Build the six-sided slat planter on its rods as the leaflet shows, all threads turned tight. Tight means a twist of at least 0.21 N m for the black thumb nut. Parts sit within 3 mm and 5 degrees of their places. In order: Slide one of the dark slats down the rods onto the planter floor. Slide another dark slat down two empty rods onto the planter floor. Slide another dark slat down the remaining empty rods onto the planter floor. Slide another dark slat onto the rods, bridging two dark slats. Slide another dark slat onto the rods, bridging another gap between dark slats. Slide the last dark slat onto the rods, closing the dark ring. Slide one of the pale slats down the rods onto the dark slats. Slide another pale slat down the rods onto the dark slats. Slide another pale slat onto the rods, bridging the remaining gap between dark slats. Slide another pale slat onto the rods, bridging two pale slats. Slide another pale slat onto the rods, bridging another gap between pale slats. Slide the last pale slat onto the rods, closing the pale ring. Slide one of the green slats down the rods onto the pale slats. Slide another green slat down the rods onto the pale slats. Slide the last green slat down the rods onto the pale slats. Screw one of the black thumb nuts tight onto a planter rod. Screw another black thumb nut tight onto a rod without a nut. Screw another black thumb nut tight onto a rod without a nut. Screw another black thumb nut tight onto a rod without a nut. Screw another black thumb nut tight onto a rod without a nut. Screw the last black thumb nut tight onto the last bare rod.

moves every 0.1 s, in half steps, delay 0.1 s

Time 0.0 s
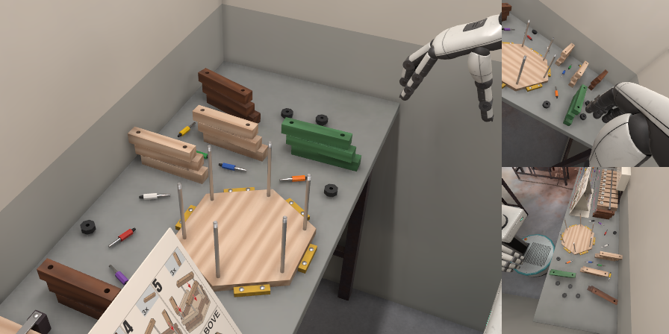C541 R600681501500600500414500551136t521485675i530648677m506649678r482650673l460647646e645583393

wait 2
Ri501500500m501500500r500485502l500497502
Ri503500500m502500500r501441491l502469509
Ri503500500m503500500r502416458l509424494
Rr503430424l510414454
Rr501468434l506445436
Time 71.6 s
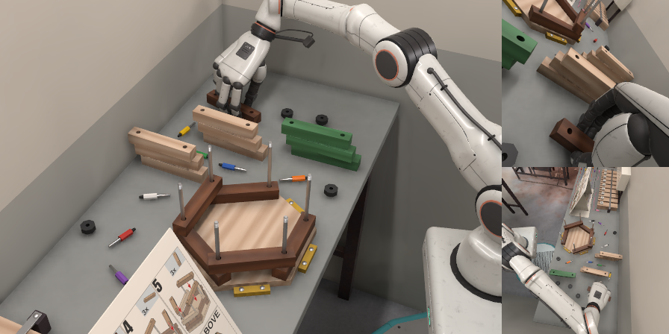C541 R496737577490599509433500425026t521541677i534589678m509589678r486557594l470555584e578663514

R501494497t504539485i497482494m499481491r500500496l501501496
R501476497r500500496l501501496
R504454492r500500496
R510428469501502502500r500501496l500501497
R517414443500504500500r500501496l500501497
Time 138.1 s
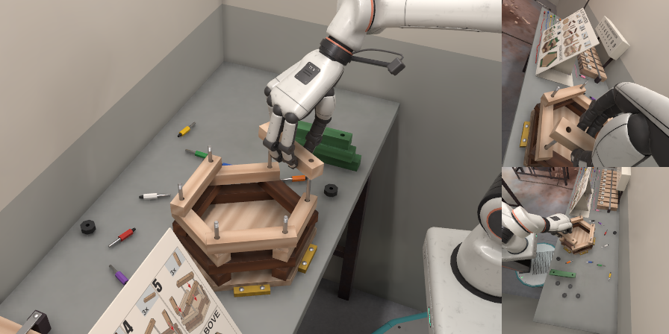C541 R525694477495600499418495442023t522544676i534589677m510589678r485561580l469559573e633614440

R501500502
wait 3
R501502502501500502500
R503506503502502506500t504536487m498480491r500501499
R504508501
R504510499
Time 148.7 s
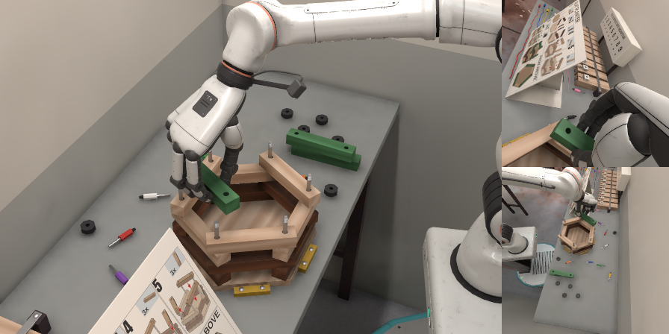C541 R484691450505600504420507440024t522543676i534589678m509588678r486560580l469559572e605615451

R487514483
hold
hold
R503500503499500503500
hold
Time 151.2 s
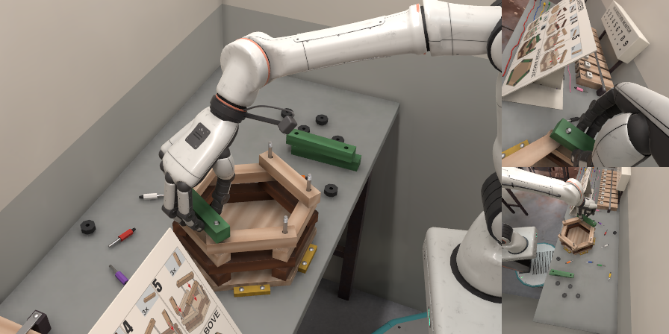C541 R481704446504600504419505441024t521543676i534588678m509588678r486561579l469559572e601616451

R502510499
hold
R503500501
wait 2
Rt502525492i498488496m499486494
R503502501t500506499i500497499m500497499
R502500499t500499500i500501500m500501500
Rt500499500i500501500m500501500
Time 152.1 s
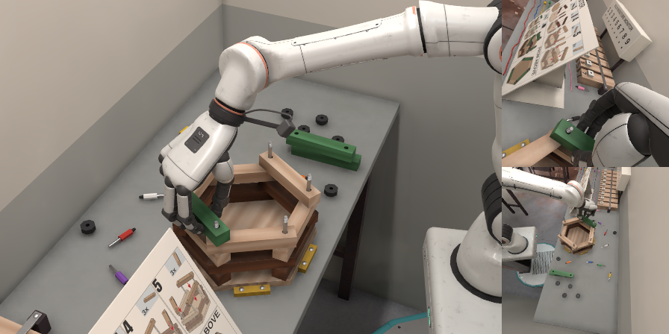C541 R481705446505600504419506441026t521542677i534589678m509589678r486561579l469559572e600616451

R503496501t500499500i500502500m500502500
R503492501t500499500i500503500m500502500
R503478501t500494500i500507500m500508500r500499502l500499502
R505462507500502500500t500492500i500508500m500509500r500495505l501496504
R520450531500518500500t500494500m500507500r500497509l501497507
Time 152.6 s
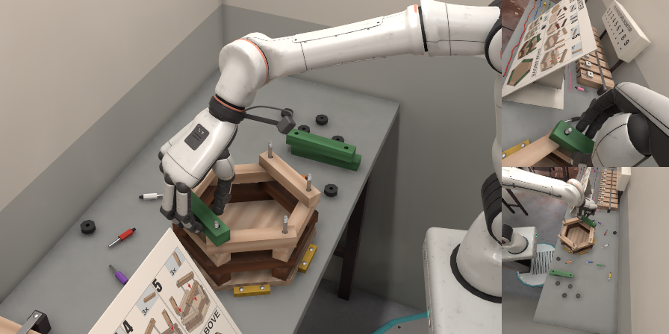C541 R481703446505600503419506441037t521537677i534595678m509595678r486560580l469559573e601616451

R538446558500540500500r500499505l501499504
R553460581500560500500r500500504l501500503
R562478592500576500500r500500503l500500502
R562494594501580502500
R562500594503578501500r500500503l500500502
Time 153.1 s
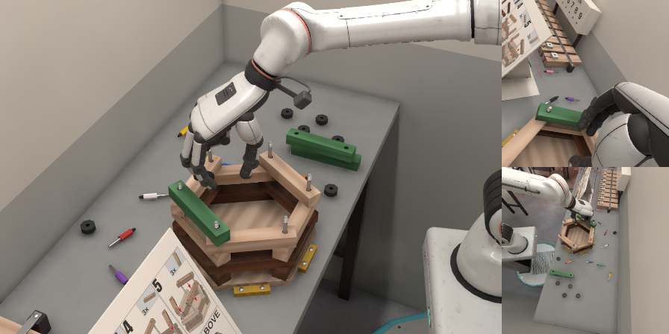C541 R493693464506600499401505487045t521533677i534599678m509600678r486557589l469556580e617613449

R561506591503576501500r500500503l501500502
R557510586504572501500r500500503l501500502
R558514588504574499500r500500503l501500503
R558516589504574499500
R559522591506576498500
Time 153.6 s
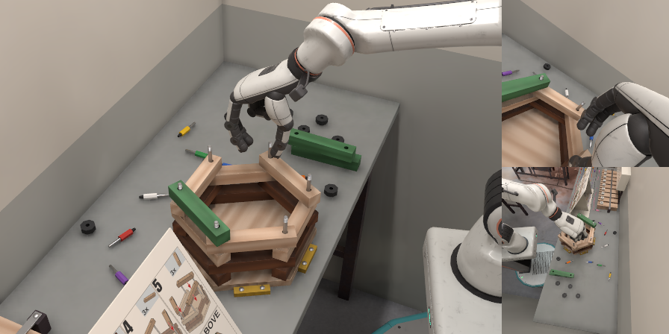C541 R508696488502600496416504554045t521533677i534599678m509600678r486557593l470556583e633613444

R562526592506580498500
R562530594506582498500
R561534597505582496500
R561542597505584496500
R560546593505584496500
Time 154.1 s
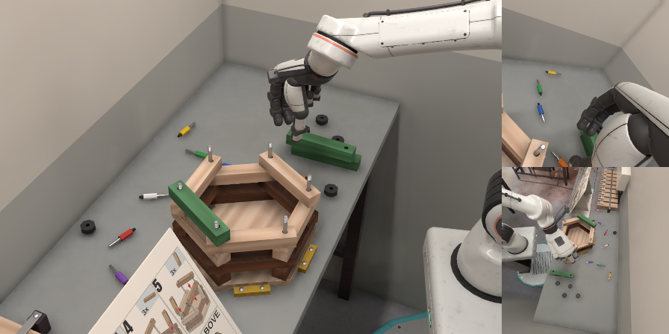C541 R525703513499600496476504597045t521533677i534599678m509600678r486557594l470556584e631613444

R558552589507582495500
R553562581506578493500
R544566567504566494500
R525556540503538497500
R513540517503516497500
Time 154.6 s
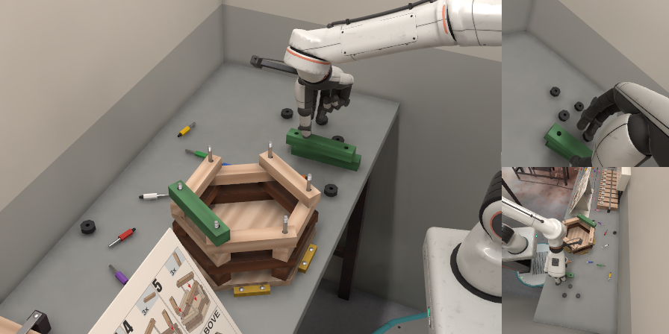C541 R538718534499600499542501591045t521533677i534599678m509600678r486557594l470556584e613614453

R506522504
hold
R502500499500500500500
hold
hold
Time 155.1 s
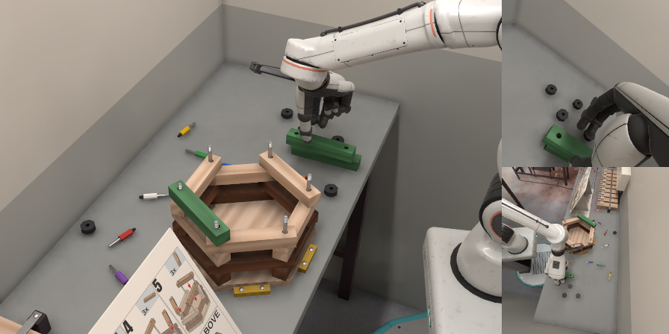C541 R539722535500600500545500589045t521533677i534599678m509600678r486557594l470556584e609614456

R500520500t500505500i500496500m500495500
R499538503m500494500
R499542503t500505500i500496500m500494500
R499532503t500504500i500496500m500494500
R500520500t500504500i500496500m500494500
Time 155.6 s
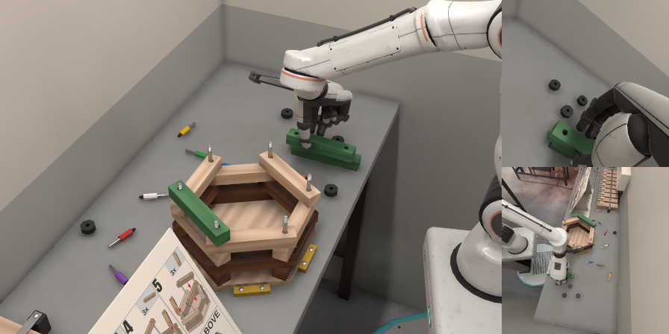C541 R539729536500600500545500589035t521538677i534595678m509594678r486557594l470556584e606615458

R502510499t500504500i500496500m500494500
Rt500504500i500496500m500494499
Rt500499500i500496500m500499499
Ri500496500
Rt500502499i499500500m500498499
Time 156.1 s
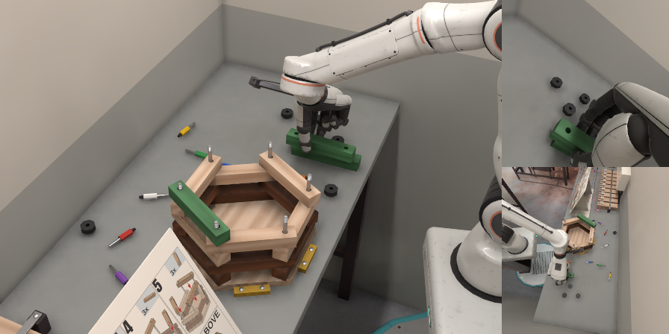C541 R539732536500600500545500589028t521540677i534589678m509589678r486557594l470556584e605616458

Rt501518496i499495499m499492498r500500498l500500499
Rt503532490i498489496m499485494r500500496l500500496
R500496500t504541485i497482493m499480491r500500496l501500496
R499478498t504539485m499480491r500500496l501501496
R496454495500498500500i497481494r500500496l501501496
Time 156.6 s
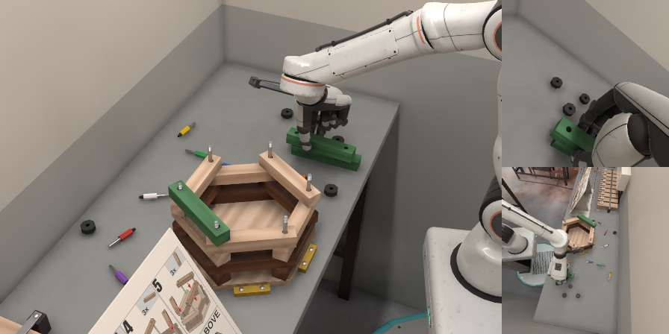C541 R539731536500600500545500589024t522543676i533588678m510588678r486557590l470556581e605616458

R480424480502484499500i498482494m498480491r499500496
R458404462501468497500r499501496l500501497
R437402444503456497500r500501496l500501497
R422414433503452497500
R412426423503452497500r500501496l500501497
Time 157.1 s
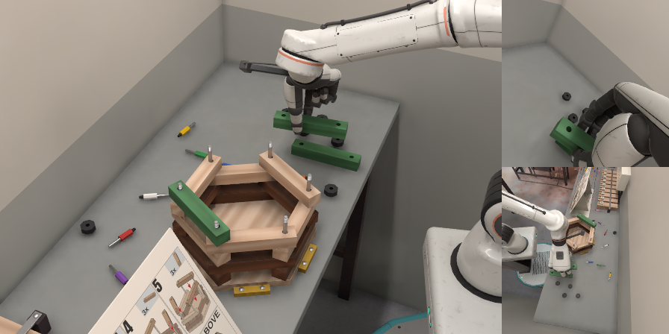C541 R528710527502600502522497598023t522544676i534589678m509588678r486558584l470558575e613614452

R408434419501456497500
R406444417499468498500
R401450415500478500500t503538486r499502498l500501499
R404466418
R412478424
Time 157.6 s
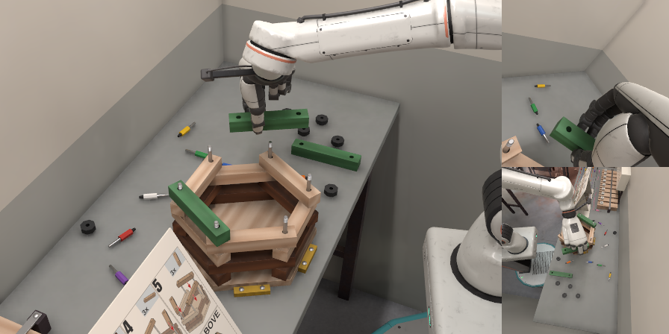C541 R503694505503600506492495600023t521544676i534589678m509588678r486559580l469559572e610614450

R434498443
R459512464
R484512487
R497504497
hold
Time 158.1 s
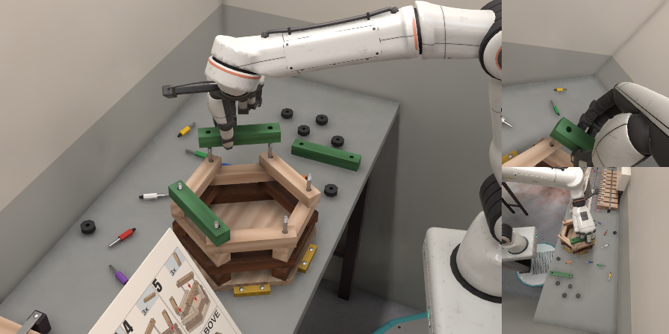C541 R490694494503600505492495600023t521544676i534589678m509588678r486560580l469560572e598617449

hold
R502500499498498501500
R503502497500496500500
R503506497502496499500
R503508497
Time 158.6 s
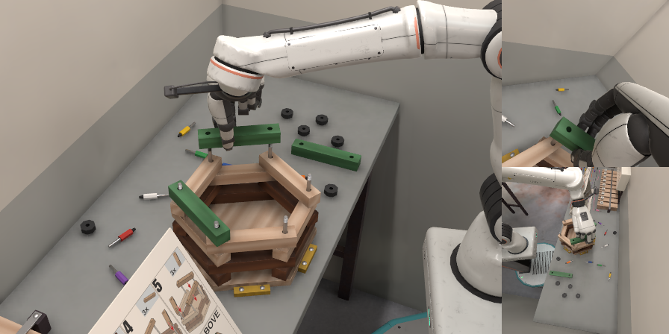C541 R490695494503600505490495599023t521544676i534589678m509588678r486560580l469560572e598617449

R502510499
R501510502
R500510500
R502510499
R502510499
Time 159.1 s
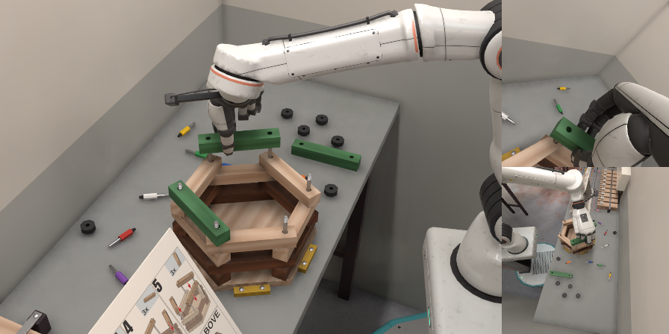C541 R490698494503600505489495599023t521544676i534588678m509588678r486560580l469560572e598617449

R502510499
R502510499
R502510499
R503510501498500501500
R503510501497500503500t503537486m499479490r500502499
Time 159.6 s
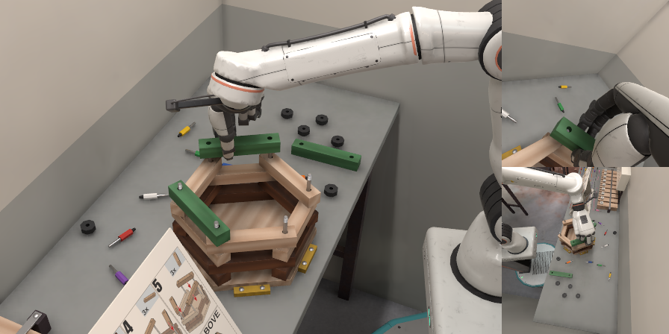C541 R490701494503600505490495599023t521544676i534589678m509588678r486560580l469560572e597617449

R503510503495500504500
R503510503
R503510501496500501500
R503510501
R503508501
